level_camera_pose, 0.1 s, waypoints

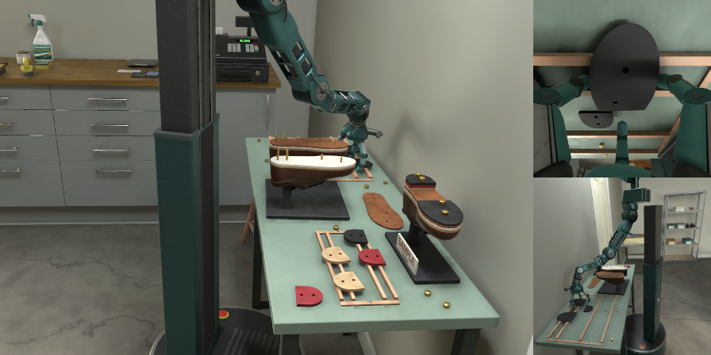R 315 635 1692, -15 99 -1, -42 -7 -91, 102, tips 0 -57 152, 53 30 152, -52 30 152. Base. Camera 657, 1 39 92, 100 -3 0
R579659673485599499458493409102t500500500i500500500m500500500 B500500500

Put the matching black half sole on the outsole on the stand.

R579658673485599499457493410102t500498500i497499500m501499500
